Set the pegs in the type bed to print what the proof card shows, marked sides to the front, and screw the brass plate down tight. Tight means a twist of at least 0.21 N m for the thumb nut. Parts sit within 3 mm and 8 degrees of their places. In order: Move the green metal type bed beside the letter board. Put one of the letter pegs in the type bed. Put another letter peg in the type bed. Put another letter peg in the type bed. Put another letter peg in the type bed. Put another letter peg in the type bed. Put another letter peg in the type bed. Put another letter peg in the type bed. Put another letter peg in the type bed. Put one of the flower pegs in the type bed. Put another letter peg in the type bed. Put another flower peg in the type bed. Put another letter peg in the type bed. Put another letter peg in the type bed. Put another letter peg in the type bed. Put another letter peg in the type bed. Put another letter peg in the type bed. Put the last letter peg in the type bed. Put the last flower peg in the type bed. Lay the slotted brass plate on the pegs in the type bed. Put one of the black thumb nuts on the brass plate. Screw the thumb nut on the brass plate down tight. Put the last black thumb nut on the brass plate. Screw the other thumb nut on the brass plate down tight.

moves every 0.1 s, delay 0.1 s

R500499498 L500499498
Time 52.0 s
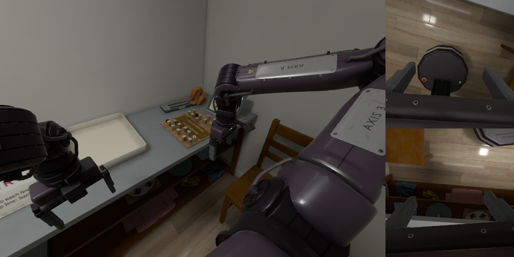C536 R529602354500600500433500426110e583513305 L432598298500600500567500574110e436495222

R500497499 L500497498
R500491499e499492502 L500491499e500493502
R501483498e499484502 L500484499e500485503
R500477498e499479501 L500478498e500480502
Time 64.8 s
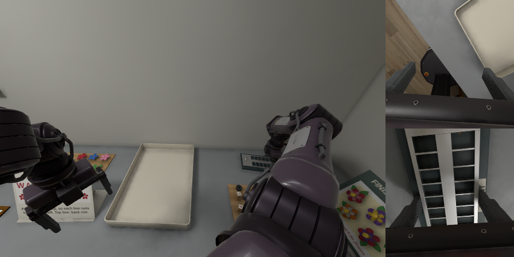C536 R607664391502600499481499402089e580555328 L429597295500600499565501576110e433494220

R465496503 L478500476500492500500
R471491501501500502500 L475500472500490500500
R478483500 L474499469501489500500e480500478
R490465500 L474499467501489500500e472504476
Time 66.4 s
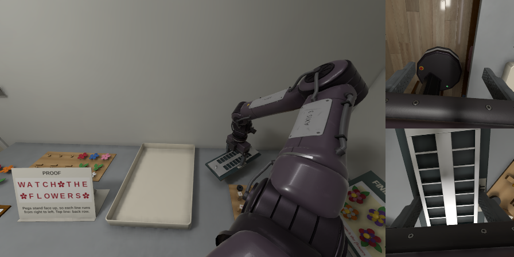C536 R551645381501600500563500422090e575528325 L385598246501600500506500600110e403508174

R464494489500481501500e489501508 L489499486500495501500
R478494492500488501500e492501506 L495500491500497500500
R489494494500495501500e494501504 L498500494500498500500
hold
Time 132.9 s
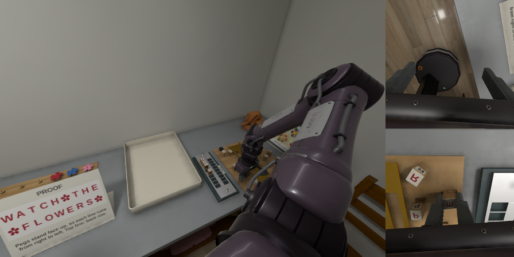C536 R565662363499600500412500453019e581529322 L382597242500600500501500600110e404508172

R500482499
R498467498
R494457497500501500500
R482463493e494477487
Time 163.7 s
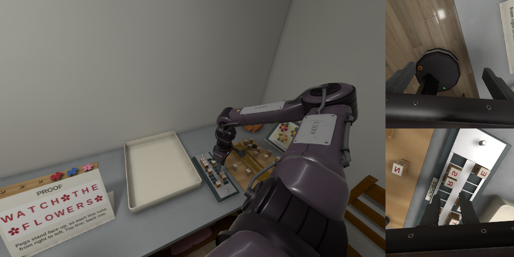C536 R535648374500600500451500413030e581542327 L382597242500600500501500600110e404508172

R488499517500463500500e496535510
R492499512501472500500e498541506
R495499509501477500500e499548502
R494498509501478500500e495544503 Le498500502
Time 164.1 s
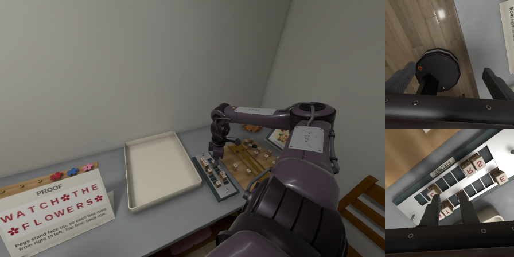C536 R531646381499600500496500400030e580557330 L382596242500600500501500600110e405507172

R495499507500479499500e491528505
R494498508501480500500e489512507
R494500507501482500500e491506506
R496499504500488500500e492503505
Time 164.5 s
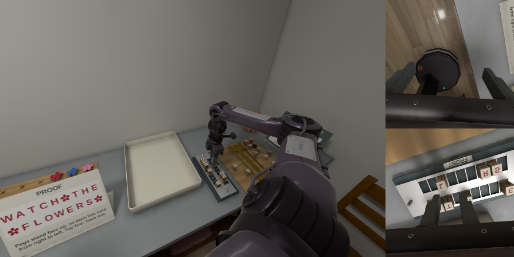C536 R528648385500600500526500403030e577565332 L382597242500600500501500600110e404508172

R498499501500494500500e495502503
hold
hold
hold
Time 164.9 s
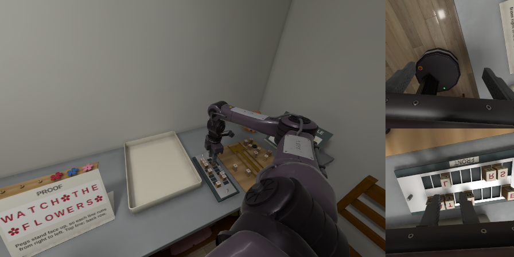C536 R528648385500600500531500405030e576565332 L382597242500600500501500600110e404508172

R500498499
hold
B500499499
B499493496
B499483492
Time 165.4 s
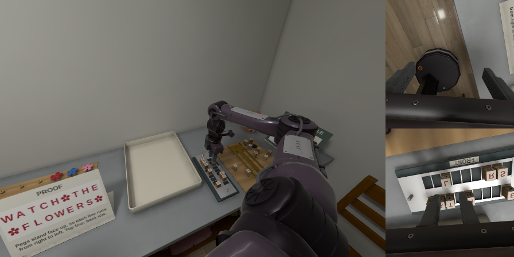C535 R528648386500600500531500405030e577565333 L382598242500600500501500600110e405508173

B498472487
B497462481
B495454477
B495449475
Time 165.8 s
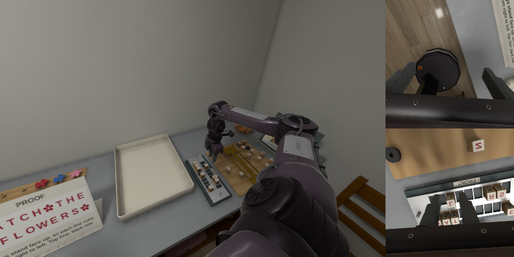C535 R529647386500600500531500405030e578565333 L382598243501600500501500600110e405508173

B495446473
B495445472
B494446473
R500499498 B495449475
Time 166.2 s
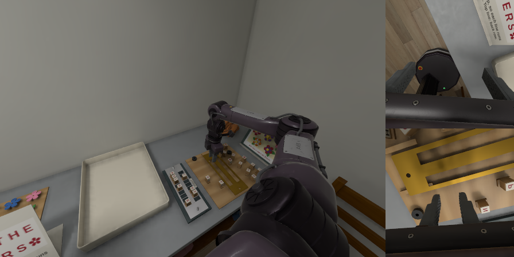C536 R528648385500600500531500405030e580565333 L382597242500600500501500600110e406508175

B496454477
B497462480
B497471485
B498480490
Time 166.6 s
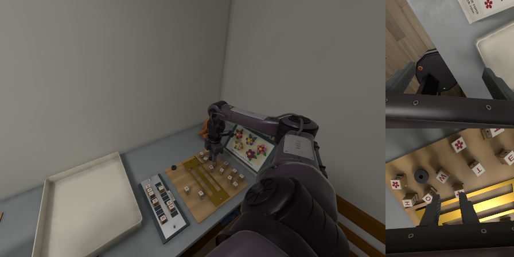C536 R527648385499600500531500405030e577565332 L381597242500600499501501600110e404508172

B499491496
hold
hold
hold
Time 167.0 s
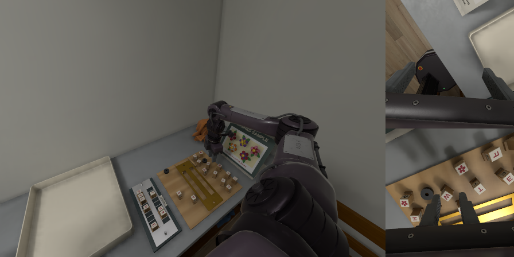C536 R527648385500600500531500405030e575565332 L381597242500600500501500600110e403508171

hold
hold
hold
hold
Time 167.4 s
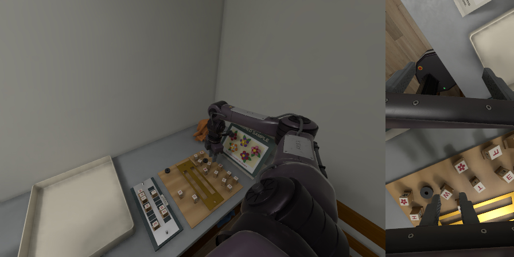C536 R528648385500600500531500405030e576565332 L382597242500600500501500600110e404508172

hold
hold
R500499500500498500500
R499499502500494500500
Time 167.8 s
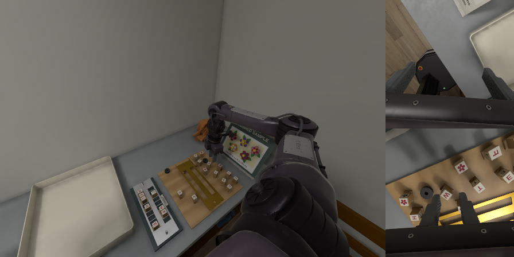C536 R528648386500600500531500405030e576566333 L382597242500600500501500600110e404508172

R496499505500485500500e491501506
R493499510500476500500e486499509
R489498515501467500500e481500512
R488499517501461500500e478503512
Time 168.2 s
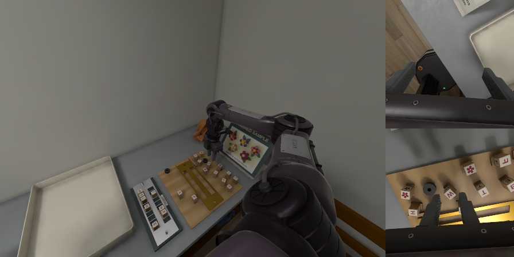C536 R525648389500600500556500417030e571565336 L382597242500600500501500600110e404508172

R487498520501458500500e475500513
R488499519500457500500e472500513
R487498520500456500500e471503510
R488501518501458500500e472501510
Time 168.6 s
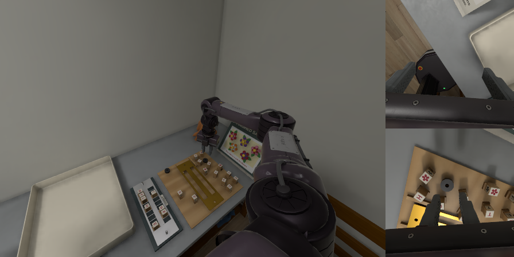C536 R520648398500600499594500467030e560566341 L382597242500600500501500600110e404508172

R490506516501464500500e473502508
R492508513501471500500
R495509507500481500500
R498506503501491500500
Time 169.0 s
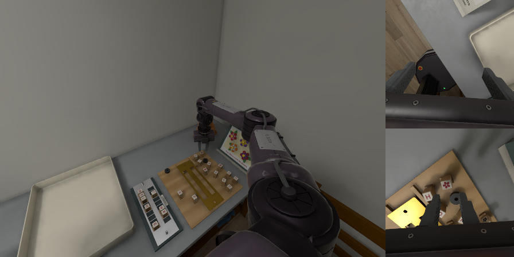C536 R516651405500600500599500517030e551567343 L382597242500600500501500600110e404508171

R499502500501497500500
hold
hold
R500499498
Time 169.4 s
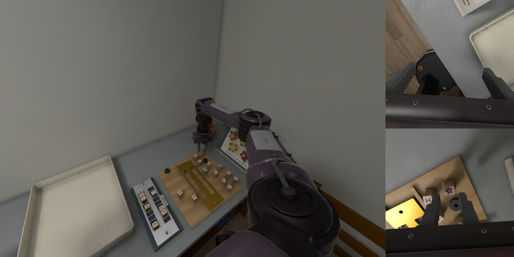C536 R516652406500600500598500521030e550567343 L382597242500600500501500600110e404508172

hold
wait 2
R500499497
hold
hold
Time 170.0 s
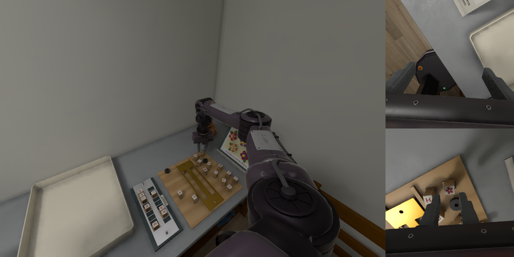C536 R516653406500600500598500521030e551567343 L382597242500600500501500600110e404508172

hold
R500500500
R500501501
R500504502
R499506502500501500500
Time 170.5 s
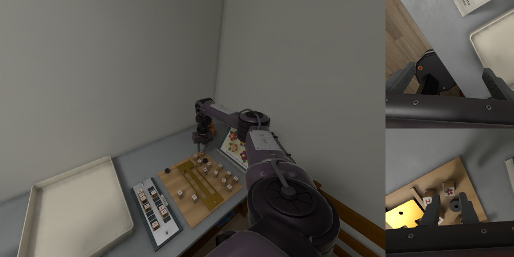C536 R516654407500600500598500521030e549568344 L382597242500600500501500600110e404508172

R499509500
R500511499
R501512499
R500511499
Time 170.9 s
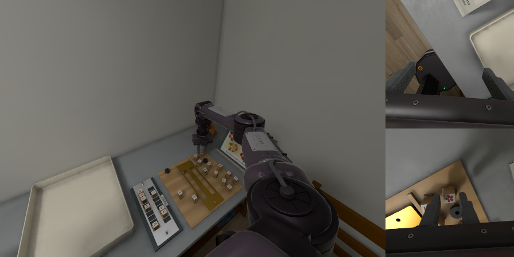C536 R515659408500600500598500521030e546570344 L382597242500600500501500600110e404508172

R500508498
R500504498
hold
hold
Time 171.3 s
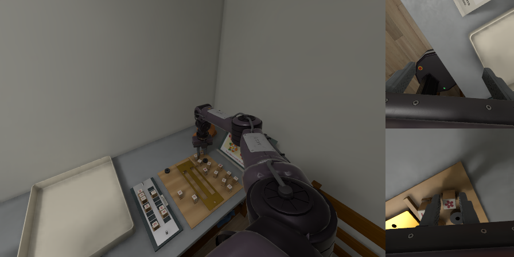C536 R515662408500600500598500520030e545571344 L382597242500600500501500600110e404508171

R500498498500500500470
hold
hold
R500499498
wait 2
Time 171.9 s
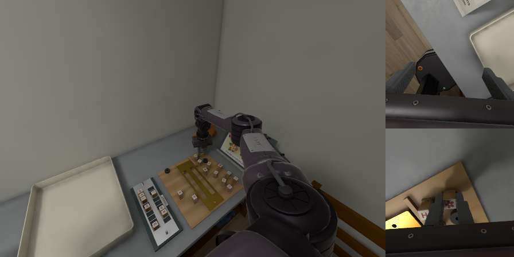C536 R515662408500600500598500521019e545571344 L382597242500600500501500600110e404508172

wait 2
R500493498
R500485498
R500471497
R499460495
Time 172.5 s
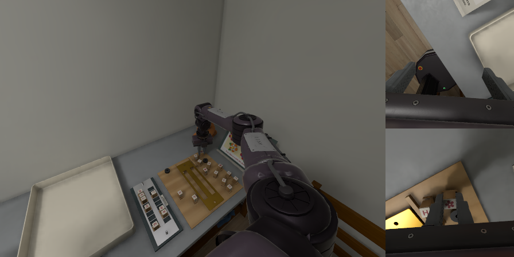C536 R515657408500600500598500521019e548569344 L382597242500600500501500600110e404508171

R493462488500498500500e510483499
R487471478500497500500e512479500
R479485467500496500500e514482497
R473495458500495500500e509487498 Le499500504
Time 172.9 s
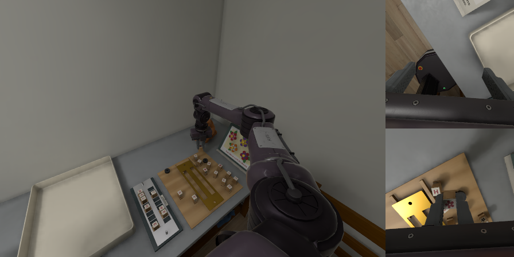C536 R511643401500600501597500523019e555560343 L382597242500600500501500600110e404508172

R469499453500494500500e504488499 Le499500504
R467499451499494500500e499486500
R467499451499494500500e492485502 Le499500504
R468499451500493500500e490489502
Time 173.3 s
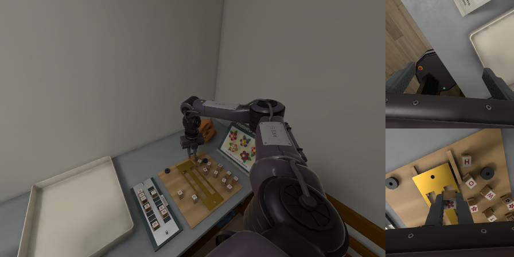C536 R497643382500600500595500532019e556554343 L382597242500600500501500600110e404508172

R468499451500493500500e487493503
R467499451499494500500e480498505
R467499451499494500500e474491505
R468500451500493500500e471490504
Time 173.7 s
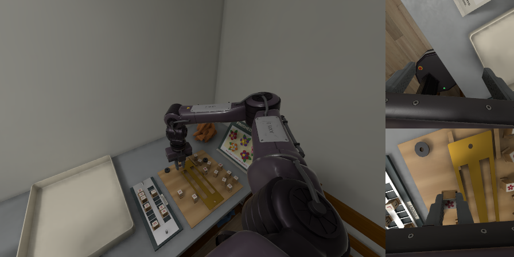C536 R482643361500600500591500541019e548551344 L382597242500600500501500600110e404508172

R467499452500493501500
R467499452499494500500
R468501452499494500500e459494501
R469504454500494501500e457491498
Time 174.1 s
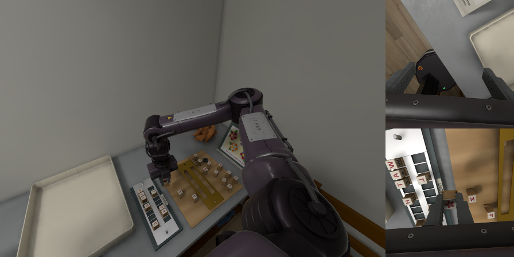C536 R469642343500600500587500549019e538549345 L382597242500600500501500600110e405508172

R474510460500494501500e462498497
R480515468500495500500e468506497
R488513481e477508497
R495508491e488504498
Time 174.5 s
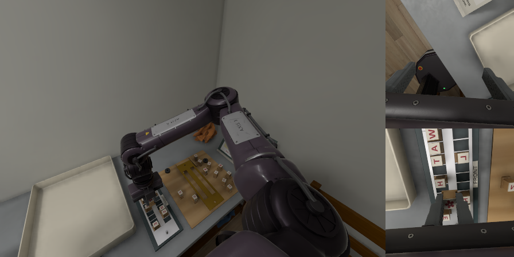C535 R457648325500600500582499557019e520550345 L382598242500600500501500600110e405508172

R499503497
hold
hold
hold
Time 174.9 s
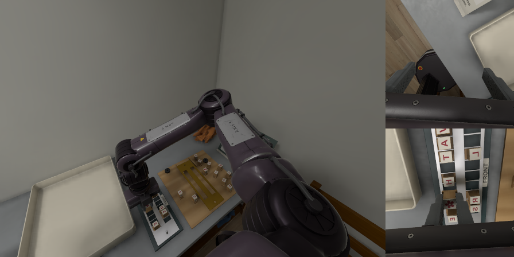C536 R455650323500600500582500557019e519550344 L382597242500600500501500600110e405508172

hold
hold
R501500501
hold
hold
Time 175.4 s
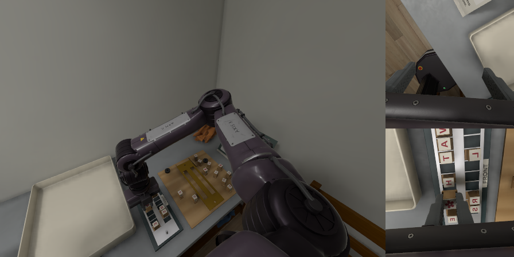C536 R455650324500600500582500557019e519550344 L382597242500600500501500600110e405508172

hold
R501503499500499500500
R502507499
R501511499
R501513499
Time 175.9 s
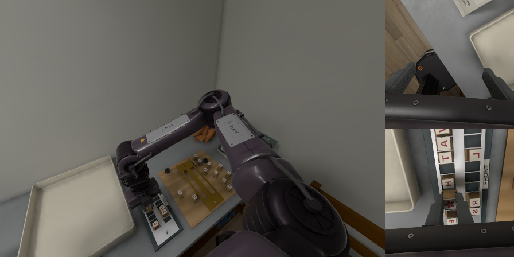C535 R456653324500600500582500557019e519551344 L382597242500600500501500600110e405508172

R501513499
R501511499
R501509500
R501507500
